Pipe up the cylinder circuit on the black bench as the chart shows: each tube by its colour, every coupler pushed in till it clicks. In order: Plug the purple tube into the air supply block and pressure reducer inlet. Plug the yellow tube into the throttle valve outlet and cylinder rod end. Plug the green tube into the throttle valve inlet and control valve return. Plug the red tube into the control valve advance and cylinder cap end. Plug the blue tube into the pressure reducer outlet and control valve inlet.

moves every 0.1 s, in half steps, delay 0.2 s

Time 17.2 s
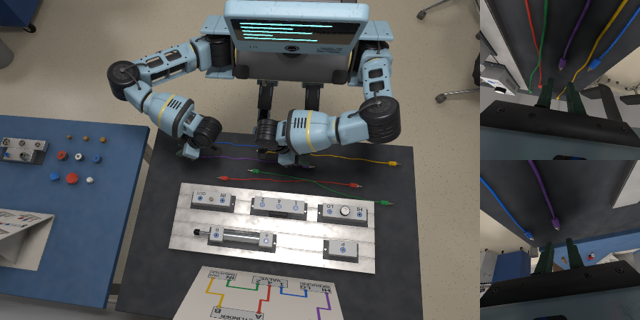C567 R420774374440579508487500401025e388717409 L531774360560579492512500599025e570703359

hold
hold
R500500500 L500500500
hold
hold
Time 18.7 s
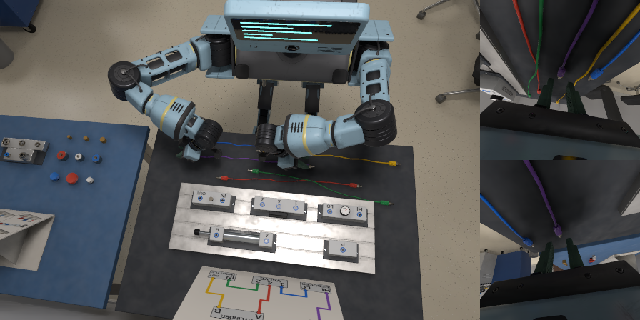C567 R419779374439579508487500401025e388717408 L531779360561579492512500599025e568706358

R502524500 L500522500
R500518500 L500518500
R500514500 L500514500
R500510500 L500510500
hold
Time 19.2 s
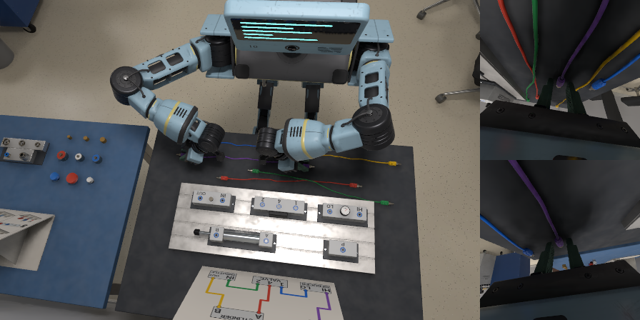C567 R420785374439579507488500401025e389720406 L532786360561579492512500599025e568710357

hold
R500502500500500498475 L500502500500500500475
hold
hold
hold
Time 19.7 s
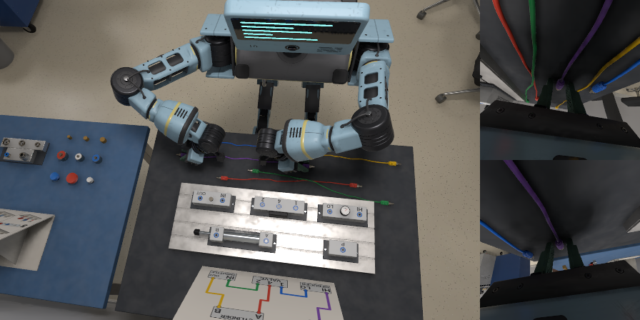C567 R420786374439579507488500401025e389720406 L532786360561579492512500599024e567710357

hold
hold
R504486500 L498484498
R510466500 L494464498
R522442495 L490438498500498502500
R534426493500502498500e520456489 L490422498500498504500
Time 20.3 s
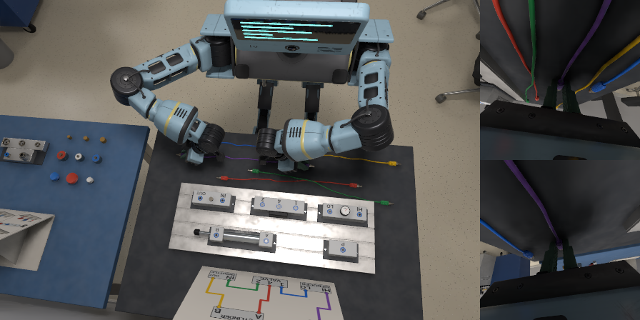C567 R420785374439579507488500401012e389720406 L531785360561579492512500599012e567710357

R550418487500504492500 L496416492500498508500
R561416478498508486500 L502414488502496512500
R571422472497510478500 L510420484503492520500e556456515
R579428468495512472500 L515428480503490526500
R587438464493514470500 L521438477501490530500
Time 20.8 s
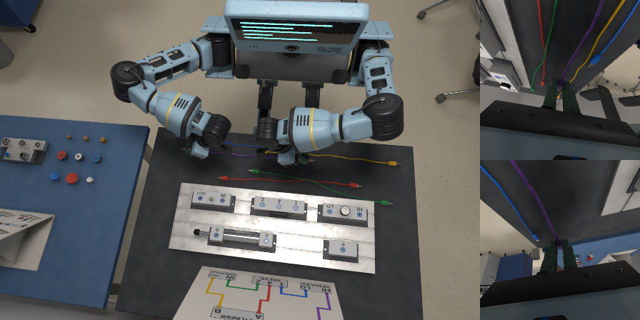C567 R431766371444582508485500401012e395710403 L530765358556582494510500599012e573700360

R591448460493514470500e541470473 L527448475501490530500
R595456456493514470500e545472471 L531456471501490530500
R599460453491514470500 L533462469501490530500
R599468451489514470500 L535470469501490530500
R599474447489512472500 L537476469499490530500
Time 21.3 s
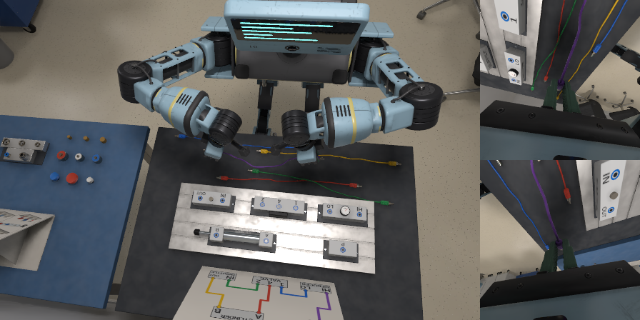C567 R454750361469595509473500404012e405701396 L536749352533594499501500600012e594694363

R601480445489512472500e551490469 L539482467499490530500
R603484443489514472500 L541486467499490528500
R601486441487514472500 L539490467497490528500
R600492439485514472500 L539492465495490530500
R598494437485514472500 L539494465497490530500
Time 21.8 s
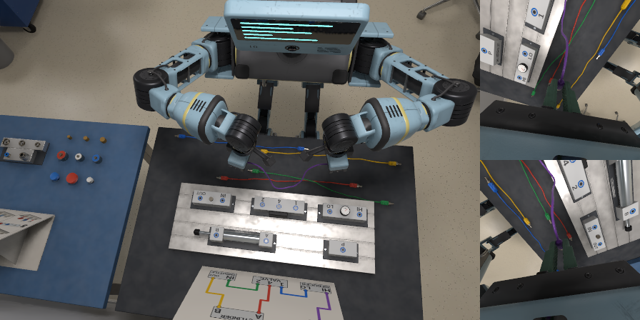C567 R482742347495600502461500408012e420698387 L546743344505600501492500600012e616699367

R598498433483514472500 L539498465497490530500
R596502431483514472500 L537502465495490530500e559530530
R596506429481514472500 L535504465493490532500
R592508428479514471500e547516479 L531506467493488532500
R590512426479514471500 L529510467493488534500
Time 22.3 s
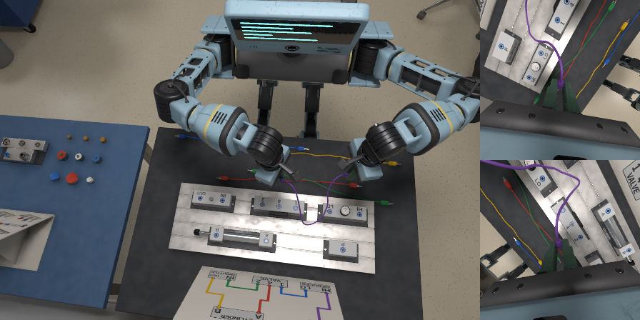C567 R509741331520597489450501413012e434702378 L556742334477597496483500598012e633708374

R586516424477516471500 L527514467491490534500
R582522426477516471500 L527518465491490534500
R574526428475516473500 L523520467491488534500
R566530428475516473500 L519524467489488534500
R560534430473516475500 L517530470487488532500
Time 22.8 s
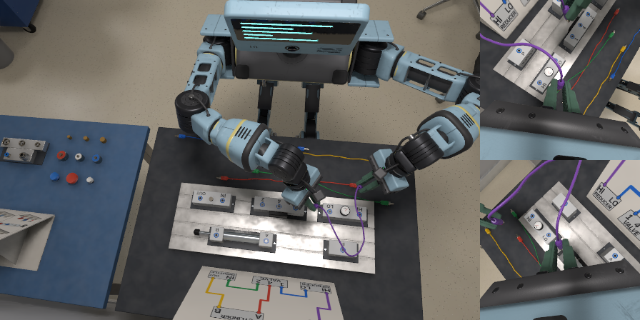C567 R533743311542585469439501421012e447708373 L564745325449585486473500596012e647719383

R554538433473516475500 L515534470487488532500
R544546437479512481500 L513540468491490526500
R535550443486508486500 L509546470494494518500
R521550455490506494500 L505544474496498508500
R509542470 L501538480
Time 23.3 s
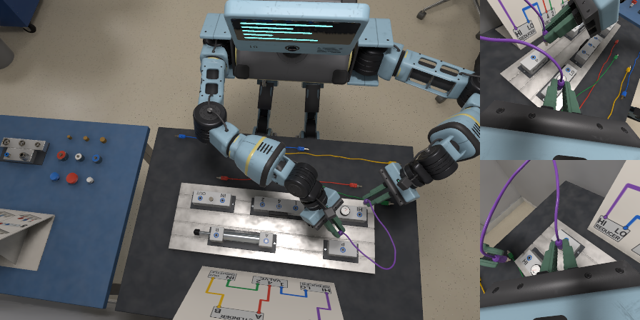C567 R549752294553566447429501430012e458719369 L568753317429565471463500593012e654730392

R501530480 L500528488
R498520488 L500518492500498500500
R498510496500500500500 L500508498
hold
L500500500
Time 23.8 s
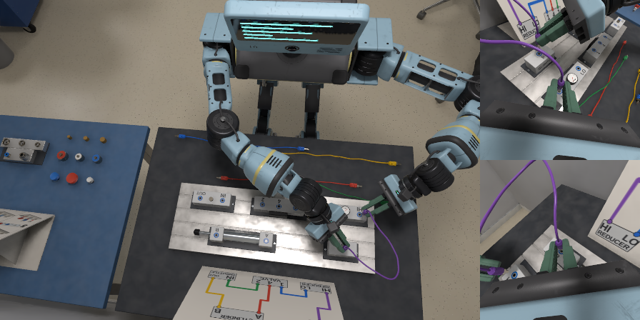C567 R552762285554562442427500432012e464727368 L569762312427562469461500592012e654734391

Le500492500
hold
hold
hold
R504504500 L496504504500500502500
